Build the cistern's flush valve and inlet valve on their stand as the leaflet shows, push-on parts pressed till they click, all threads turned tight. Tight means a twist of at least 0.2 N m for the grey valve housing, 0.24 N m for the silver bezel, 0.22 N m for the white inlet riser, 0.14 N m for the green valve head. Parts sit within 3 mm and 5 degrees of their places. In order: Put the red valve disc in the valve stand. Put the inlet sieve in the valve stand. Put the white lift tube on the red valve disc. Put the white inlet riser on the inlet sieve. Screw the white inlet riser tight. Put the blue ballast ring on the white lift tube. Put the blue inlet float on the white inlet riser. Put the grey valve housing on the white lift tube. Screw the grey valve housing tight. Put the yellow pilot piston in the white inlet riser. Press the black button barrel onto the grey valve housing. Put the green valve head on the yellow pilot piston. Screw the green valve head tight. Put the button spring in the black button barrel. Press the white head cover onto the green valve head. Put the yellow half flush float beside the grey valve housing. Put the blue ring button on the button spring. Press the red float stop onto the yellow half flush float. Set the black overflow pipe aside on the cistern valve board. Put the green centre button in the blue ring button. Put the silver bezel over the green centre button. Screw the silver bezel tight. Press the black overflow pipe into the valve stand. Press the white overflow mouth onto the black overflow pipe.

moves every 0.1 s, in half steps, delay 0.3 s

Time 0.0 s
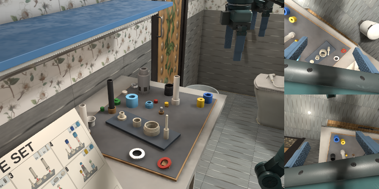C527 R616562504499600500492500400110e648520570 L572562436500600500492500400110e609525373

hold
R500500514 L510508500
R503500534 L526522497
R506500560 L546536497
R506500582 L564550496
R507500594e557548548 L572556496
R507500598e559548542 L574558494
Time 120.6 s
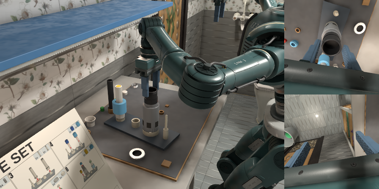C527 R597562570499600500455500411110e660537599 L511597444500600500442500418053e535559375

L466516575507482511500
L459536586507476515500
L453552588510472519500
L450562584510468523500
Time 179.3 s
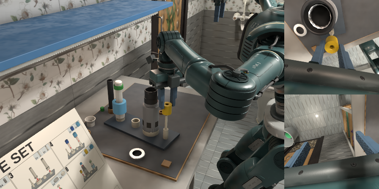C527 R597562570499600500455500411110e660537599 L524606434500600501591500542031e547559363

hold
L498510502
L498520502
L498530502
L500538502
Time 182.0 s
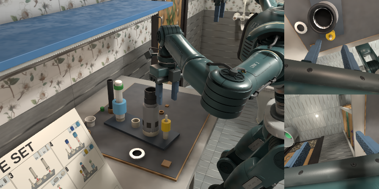C527 R597562570499600500455500411110e660537599 L523600437499600501585500552049e545558365

L483506584500460500500
L479530590500454500500
L477550588500450500500
L477564584500448500500
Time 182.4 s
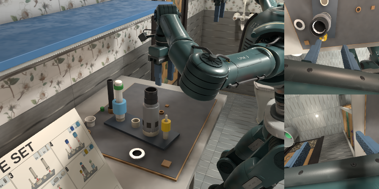C527 R597562570499600500455500411110e660537599 L522589449500600501570500571049e535554376

L476574578500448500500
L478582574500450500500
L479586570502452502500
L479588568502454502500e485530561
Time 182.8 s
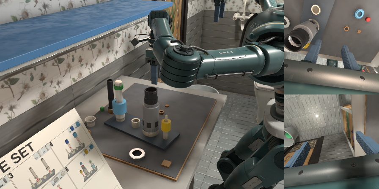C527 R597562570499600501455500411110e660537599 L517598467500600500541500591049e525555393

L483588566500458502500
L485586565500464500500
L490576557502472500500
L493558543502480502500
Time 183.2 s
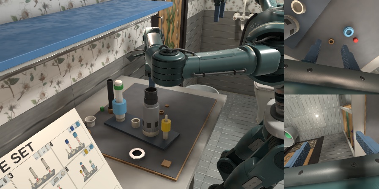C527 R597562570499600501455500411110e660537599 L513616483500600500507500600049e520562407

L496536524502488502500
L499516508
L498504500
hold
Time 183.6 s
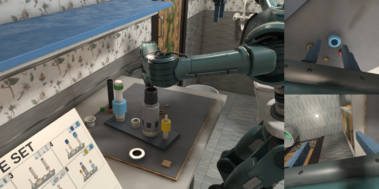C527 R597562570499600500455500411110e660537599 L511632495500600500485500599049e519569420

L500500500
L500506500
L502516500498502500500
L502522500
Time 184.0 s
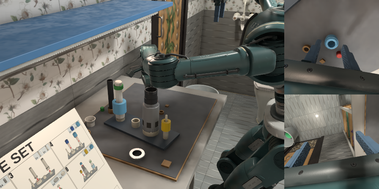C527 R597562570499600500455500411110e660537599 L510634496500600501483499599049e519570421

L500522500
L500516500
L500508500
hold
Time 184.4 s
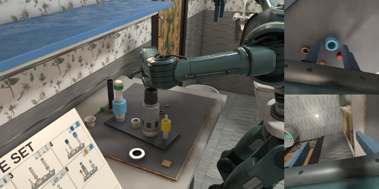C527 R597562570499600500455500411110e660537599 L511637496500600500484500599049e519571422

hold
L500500500500500500483
hold
hold
